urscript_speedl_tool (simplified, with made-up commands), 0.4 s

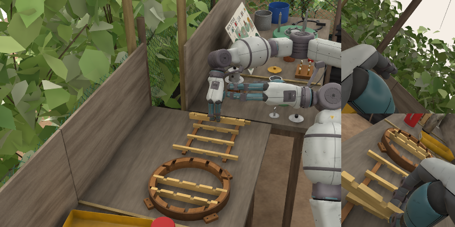R 148 1042 1528, -1 100 -6, -35 -6 -94, 7, tips 22 43 153, 34 71 154, 9 70 154. L 199 669 1137, -75 19 64, 66 29 69, 119, tips 21 13 152, 30 -130 154, 6 -130 154. Camera 1123, -3 55 83, 100 5 0

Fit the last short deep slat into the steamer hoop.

right: speedl(in_tool([0.002, 0.217, -0.006, 0.00, 0.00, 0.00]), a=5)
right: rq_move(255)
right: set_thumb([0.000, 0.000, 0.000])
right: set_index([0.000, 0.000, 0.000])
right: set_middle([0.000, 0.000, 0.000])
left: speedl(in_tool([0.000, 0.000, 0.000, 0.00, 0.00, 0.00]), a=5)
left: rq_move(0)
left: set_thumb([0.000, 0.000, 0.000])
left: set_index([0.000, 0.000, 0.000])
left: set_middle([0.000, 0.000, 0.000])
